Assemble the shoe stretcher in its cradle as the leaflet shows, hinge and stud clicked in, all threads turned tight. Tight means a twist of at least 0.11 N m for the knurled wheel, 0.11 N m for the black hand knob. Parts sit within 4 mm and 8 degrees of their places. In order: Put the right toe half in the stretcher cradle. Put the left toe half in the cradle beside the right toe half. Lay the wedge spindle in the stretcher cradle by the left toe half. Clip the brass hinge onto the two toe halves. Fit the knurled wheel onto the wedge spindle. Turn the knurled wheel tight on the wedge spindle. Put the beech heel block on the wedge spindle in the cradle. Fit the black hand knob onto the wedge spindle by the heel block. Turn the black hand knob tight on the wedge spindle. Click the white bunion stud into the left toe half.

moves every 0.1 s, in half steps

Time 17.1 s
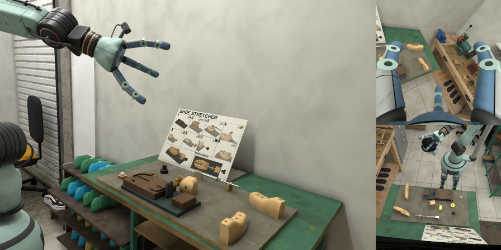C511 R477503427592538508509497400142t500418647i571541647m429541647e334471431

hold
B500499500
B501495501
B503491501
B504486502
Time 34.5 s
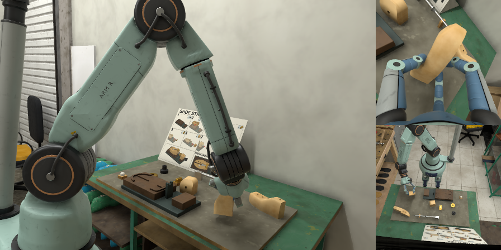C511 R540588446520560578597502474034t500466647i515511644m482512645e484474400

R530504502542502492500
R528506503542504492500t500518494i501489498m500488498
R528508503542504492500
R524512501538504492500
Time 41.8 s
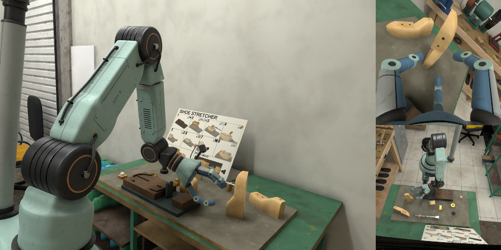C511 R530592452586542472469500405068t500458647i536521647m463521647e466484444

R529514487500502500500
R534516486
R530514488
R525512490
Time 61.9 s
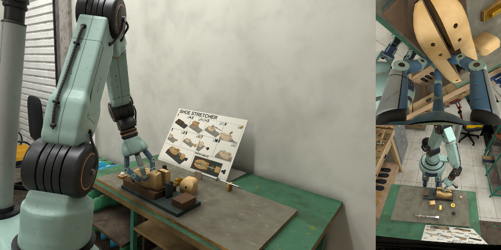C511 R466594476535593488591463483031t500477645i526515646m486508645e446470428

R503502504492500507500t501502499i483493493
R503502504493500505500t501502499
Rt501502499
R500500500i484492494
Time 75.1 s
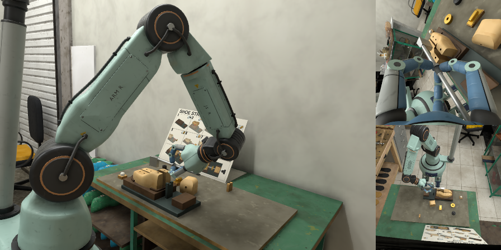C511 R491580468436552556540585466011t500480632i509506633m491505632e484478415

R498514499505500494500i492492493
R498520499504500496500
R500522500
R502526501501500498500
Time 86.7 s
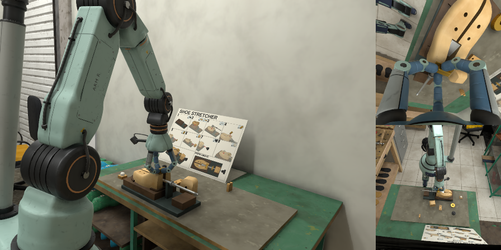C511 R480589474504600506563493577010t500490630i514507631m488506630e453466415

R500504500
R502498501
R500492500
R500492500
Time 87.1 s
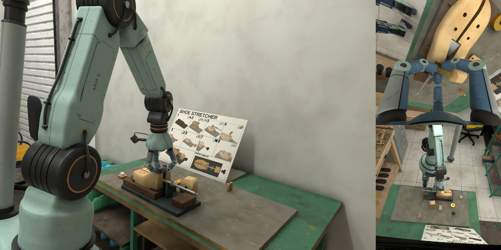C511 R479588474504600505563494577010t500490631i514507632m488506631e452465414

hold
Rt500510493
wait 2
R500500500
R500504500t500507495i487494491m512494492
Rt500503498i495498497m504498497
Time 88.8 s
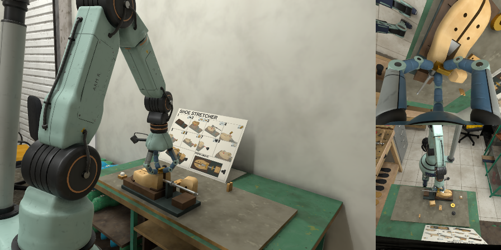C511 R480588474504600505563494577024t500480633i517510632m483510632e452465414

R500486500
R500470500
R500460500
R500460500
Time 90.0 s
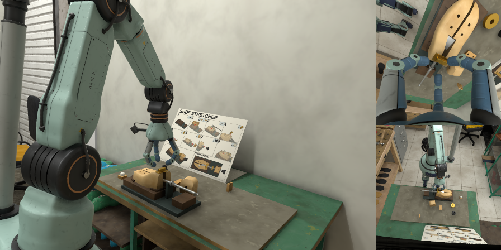C511 R480579474504600505563494577040t500472639i524514639m476514639e450464409

Rt500450508i545526508m455526508
Rt500462500i531518501m469518501
Rt500481497i518511497m481511497
Rt500493498
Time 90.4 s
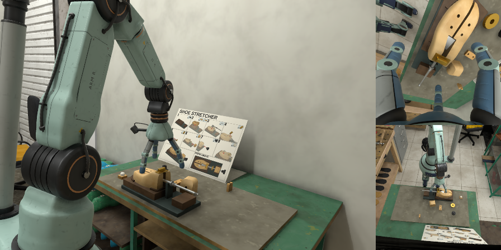C511 R480579474504600505563494577142t500419647i569540648m431540648e450464409

hold
Rt500505500i496498499m504498499
R500494504502498501500t500515500i491494500m510494500
R497488510503494499500t500513499i491494499
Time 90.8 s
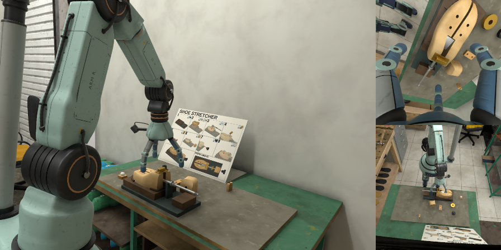C511 R480578475504600506562493578129t500429647i563537647m437537647e450464409

R496484513504490497500t500509499i491495499m509495499
R496480518506488496500t500505499i491495499m509495499
R496476522507486495500t500504500i490494500m509495499
R494472526509484496500t500505500i489494500m510494500
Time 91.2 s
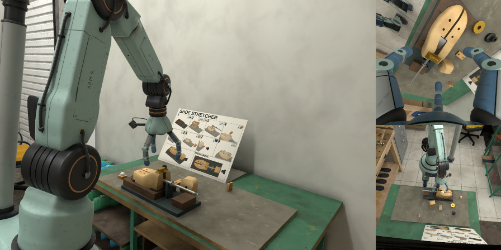C511 R479574479506599511554487583107t500436646i552530646m447530646e448463407

R490474533513478493500t500506500i489494500m511494500
R489478539514474489500t500507500i489494500m511494500
R488486546514470489500t500508500i489494500m511494500
R487496552514468489500t500508500i489494500m511494500
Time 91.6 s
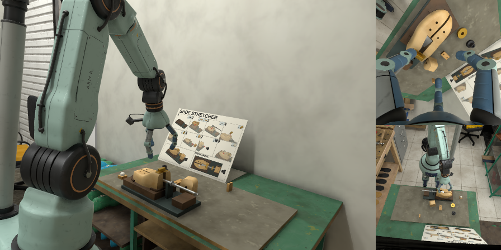C511 R476570489510597523534475591082t500445646i539523646m460523646e447463405

R487506552512468490500t500509500i490494500m510494500
R486512551507468490500t500509500i491495500m510494500
R488520550502468492500t500512500i496497500m504497500
R489526548496470496500t500512500i496498500m504497500
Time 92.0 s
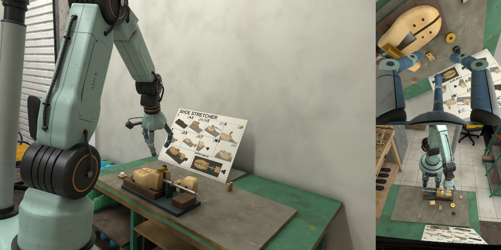C511 R474573500510595528509471595059t500457647i530518646m469518646e449464412

R488532546492472498500t500512500i498499500m502499500
R490536542489472499500t500504499i492495498m508496498
R489538539487474500500t500504500i499499500m501500500
R490540538485478499500t500506499i493496498m507496498
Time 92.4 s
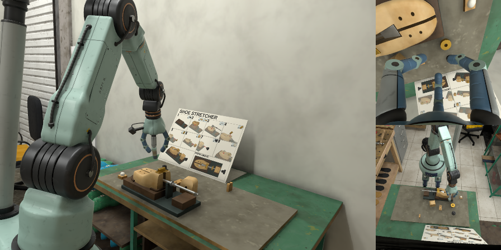C511 R471581509506598520490481598047t500466646i526515646m474515646e452470426

R492544534486480502500t500513497i487492495m513492495
R493546532486480502500t500500501i503502501m498501501
R494544526486482502500t500496501
R494544521487486503500
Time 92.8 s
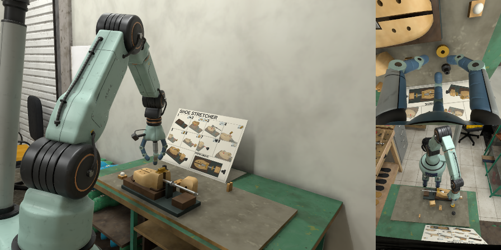C511 R470591516502600509476492597045t500468646i526515646m474515646e454478440

R495540520490488502500
R496536518490488502500m498501500
R497530514492490503500
R498524513495494502500
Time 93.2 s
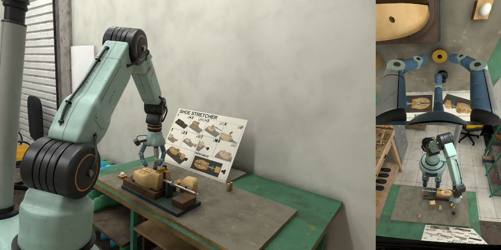C511 R469598519500600502468498595049t500467646i528516647m472516646e455485448

R498520508496494500500
R499514506
R498508504498498499500
hold
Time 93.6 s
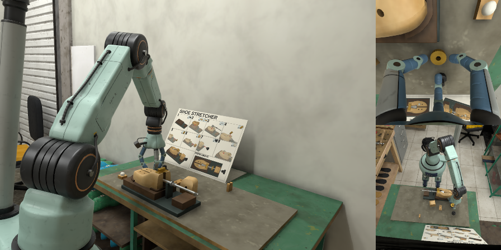C511 R469601521500600500466500594050t500467646i528516647m472516646e456488452

hold
hold
R503512499499500502500
R503524499
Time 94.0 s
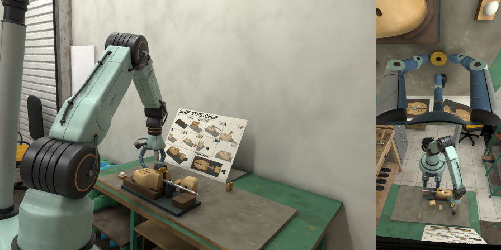C511 R469603520499600499466500594050t500467646i528516647m472516646e456488452

R502526501
R500524500502502501500
R500522500
R500520500500500500500
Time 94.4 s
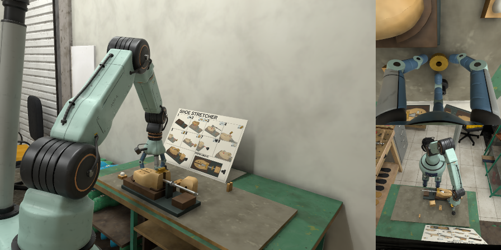C511 R469608520499600500466500594050t500467646i528516647m472516646e457491454

R500514500
hold
hold
Rt500504500i496497500m504498500
hold
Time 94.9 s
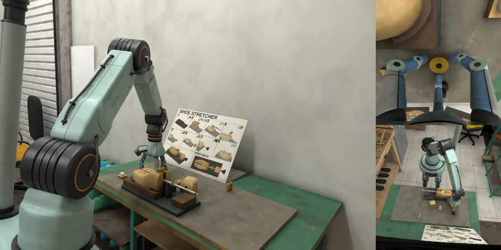C511 R469609520499600500466500594048t500468646i528516647m472516646e457492455

Rt500504500i496497500m504498500
Rt500504500i495498500m504498500
Rt500504500i499500500m504498500
Rt500504500m504498500
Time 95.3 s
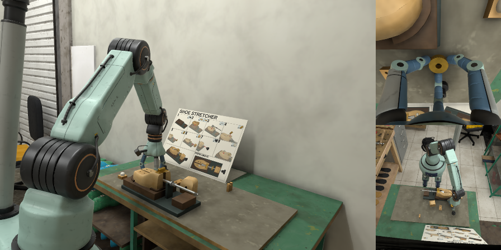C511 R469609520499600500466500594038t500473646i524514647m477513646e457492455

Rt500504500m504498500
Rt500499500m504497500
Rt500502499i495497498m503498498
Rt500507497i490494496m508495496
Rt500509497i489494496m508495496
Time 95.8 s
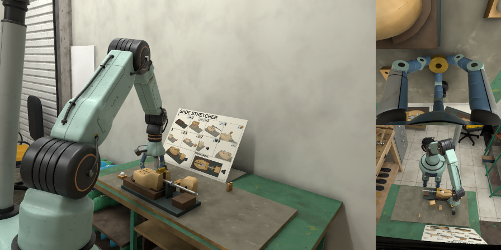C511 R469609520499600500466500594034t500475646i523513646m480512646e457492455

Ri491495497
hold
Ri492494497m508494497
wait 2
R500476500500502500500
R503454495503506504500
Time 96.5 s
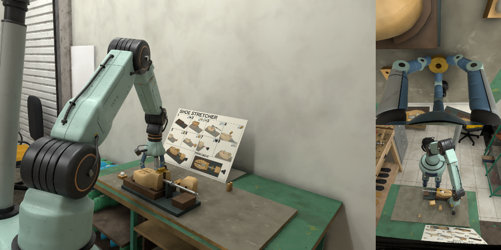C511 R469607520499600500467500594033t500475646i522513646m480512646e457491454

R517440475507524513500
R535434453511542523500
R548432439513556531500t500509497i490493496m510493495
R552436432513564536500t500510496i489492495m511492494
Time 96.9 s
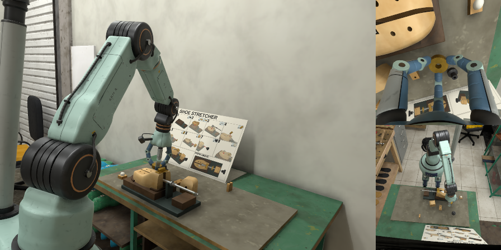C511 R475593512485598510496489599033t500475646i522513646m480512646e461480440

R551444429509564540500t500511496i488492495m512492494
R548456430505560543500m511492494
R550466431503558544500
R549474433499556547500
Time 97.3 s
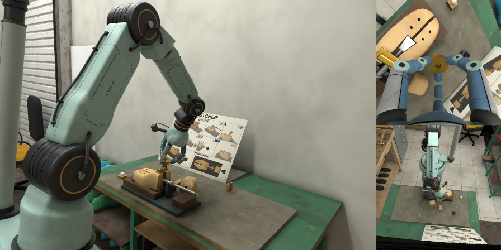C511 R485583497464589528545490589033t500475646i522513646m480511646e466473426

R547478432496554549500
R547484434493550550500
R547488434491548554500
R546492431488546555500
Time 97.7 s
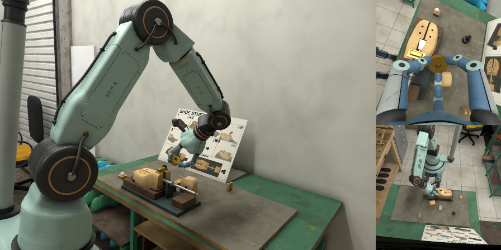C511 R494578482446573543575518564033t500475646i522513646m480511646e475475419

R546498431485542557500
R545502433484540559500
R545508433482536563500
R544512435482530563500
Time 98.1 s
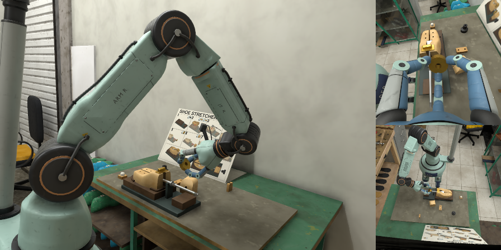C511 R504578468434551555573558535033t500475646i522513646m480511646e490482415

R545520433479528565500
R542526434477524564500i489491495m511491495
R542534434477518564500
R540542437477514564500
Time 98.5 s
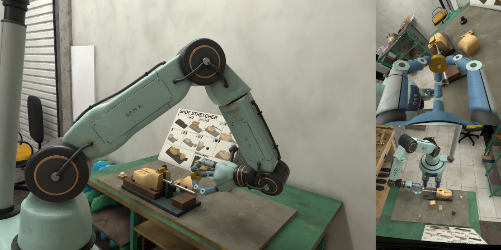C511 R513582453425525562539591511033t500475646i522513646m480511646e509498408

R534548445479512559500
R523550458482508549500
R504544484489504530500
R488536505
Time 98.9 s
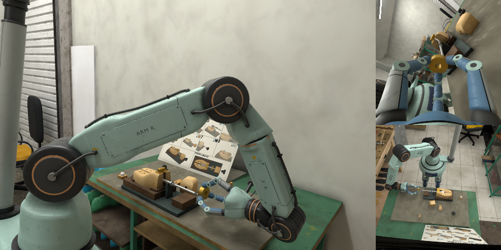C511 R519592444424505565504600497033t500475646i522513646m480511646e521516403

R488520510
hold
R500500500500500500500
hold
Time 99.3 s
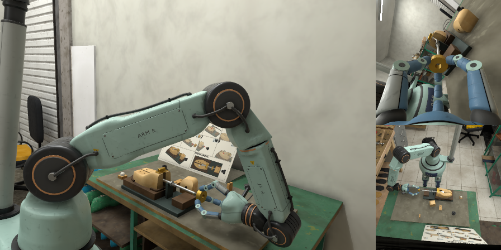C511 R517595445424504565503600497033t500475646i522513646m480511646e521518404

R499500502
R495502506i490491495m510490494
R490502511
R486502515
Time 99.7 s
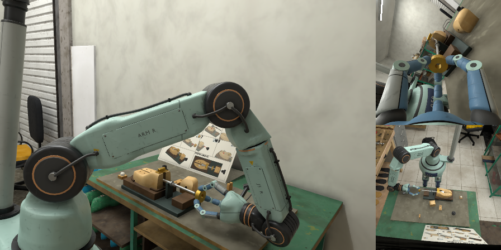C511 R516595447424504565503600497033t500475646i522512646m480511646e521517405

R479500519
R473500522
R470500525
R465500530
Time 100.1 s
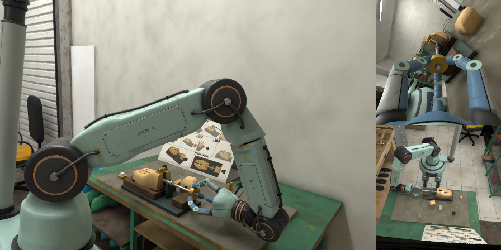C511 R511595451424504565503600497033t500475646i522512646m480511646e520516409

R459500533
R458500535502502501500
R458500535
R462498530
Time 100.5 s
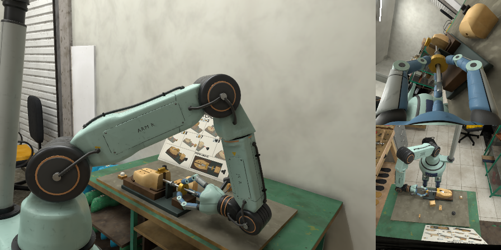C511 R501595459425504566503600498033t500475646i522512646m480511646e517513415

R470500525
R484500514
hold
hold
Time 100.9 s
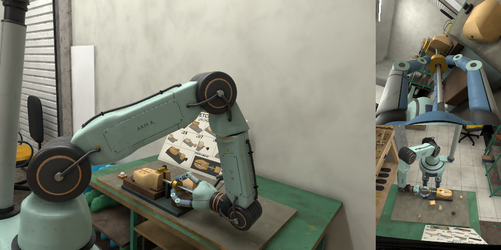C511 R497595463425504566503600498033t500475646i522512646m480511646e515512417

R498500499501500503500
R496502500502500505500
R495502502
R496500504
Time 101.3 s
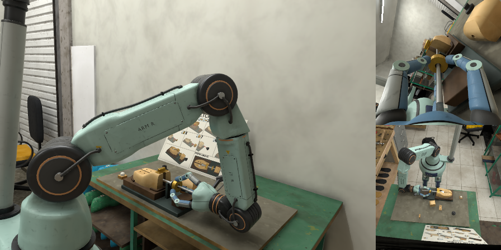C511 R497595463425502566501600499033t500475647i523511646m480511646e516513418

R494500504t500512495i490493496m508491495
R494500504
hold
R497500501
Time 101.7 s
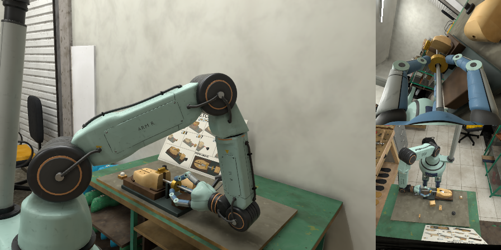C511 R496595464424502566501600498033t500475646i523511646m480511645e515513418

R497500501
hold
Rt500509496i492495497m506493497
Rt500503499i497498499m502497499
Rt500499500i501500500m499501500
Rt500497500i503502500m497502500
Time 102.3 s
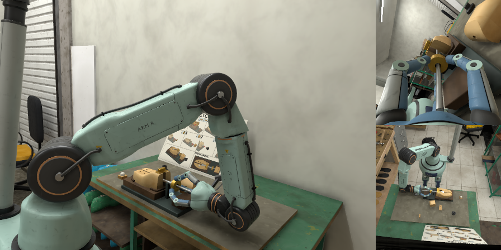C511 R496595464424502566501600498035t500473647i524512646m480511646e515513418

Rt500497500i503502500
hold
hold
R504500496500500500500
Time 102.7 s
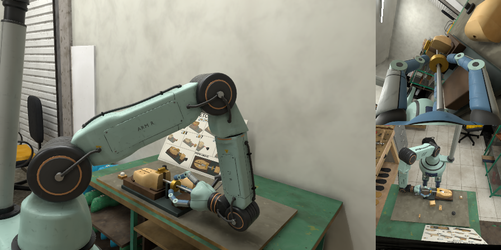C511 R496595464424502566501600498041t500471647i527513646m477513646e515513418

R512500490
R514500489498498499500
R512500490
R507500495
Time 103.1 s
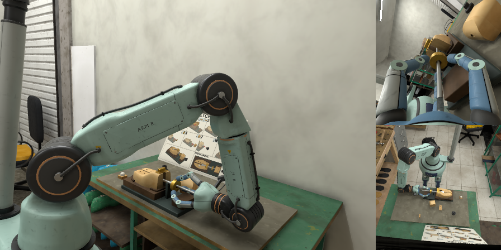C511 R498595461424503565502600498041t500471647i527513646m477513646e516513417

hold
hold
Rt500506500i494499500m504498501
Rt500512500i489496500m508496501
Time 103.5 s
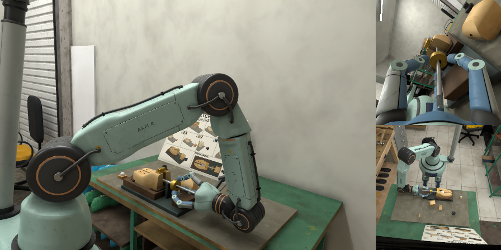C511 R499595461424503565502600498040t500472647i526513646m478513646e516513416

Ri489496500
Rt500505500i495498500m505497500
Ri497500500m501499500
Rt500504499i495498498m505497498
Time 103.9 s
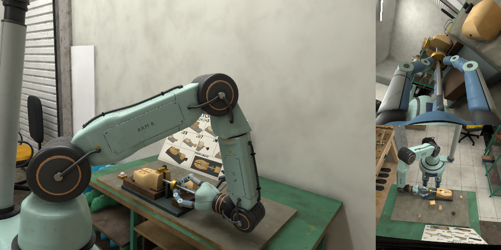C511 R499595461424503565502600498022t500482647i518509647m484509647e516513416

Rt500508496i490495495m510494495
R496500503t500511495i486493493m514492493
R493500505t500498501i500501501m497502501
R491500504i505504504m493504504
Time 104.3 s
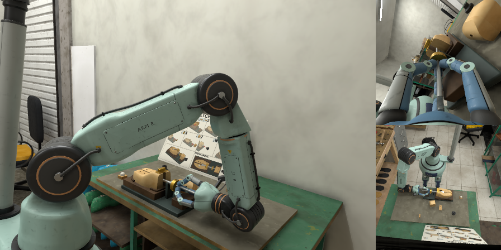C511 R498595462424503565502600498006t500488644i510505643m492505643e516513417

R493500505t500493503i506505504m491505504
R496500504t500497501i504504503m496502502
hold
R497500501
Ri500502501
hold
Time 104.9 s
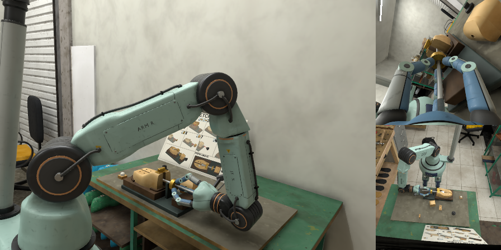C511 R497595463424503565502600498019t500483646i516509647m485509647e515513417

R500498500499498497500i501502501
R504490496492498489500
R508480493484500483500t500505500i494497499m505497499
R504468496479500476500i493496499m505497500
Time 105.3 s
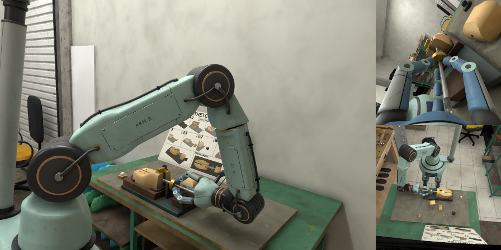C511 R498593462424513564509599492019t500483646i516510648m486508647e512506416

R498464499475500470500i493495499m505497500
R491468500471500463500t500505500i494496499m504498500
R485472499468500462500i495496499m505497499
R482474500468500462500t500505500i495497499m505497499
